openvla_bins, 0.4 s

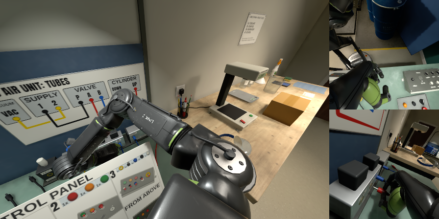R -267 234 584, -4 52 85, 80 -50 34, 2, tips 17 34 107, 19 57 109, 7 45 63, -10 43 56, -22 42 50. L -479 256 30, -69 59 42, -60 -79 12, 12, tips 18 -28 106, 17 -66 108, 7 -44 74, -10 -40 66, -21 -39 60. Base. Head -56 36. Camera 577, 0 -81 -59

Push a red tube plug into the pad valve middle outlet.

123 123 131 128 129 129 1 128 128 128 128 128 128 128 128 128 128 128 128 128 128 128 128 128 128 128 128 128 32 128 128 128 128 128 128 128 128 128 128 128 128 128 128 128 128 128 128 128 128
